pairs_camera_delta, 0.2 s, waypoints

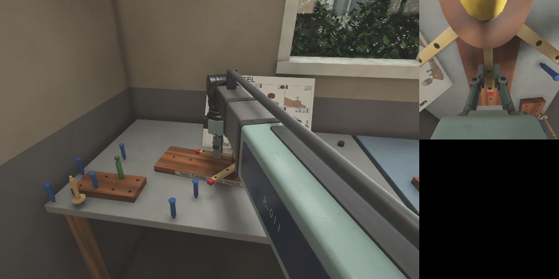R 28 43 778, 0 87 49, -27 47 -84, 15. Base. Camera 494, 0 -87 -49

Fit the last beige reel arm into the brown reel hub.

position x=+5 y=+1 z=-1 grip=-7 | base forward=+0 left=+0 turn_left=+0.0
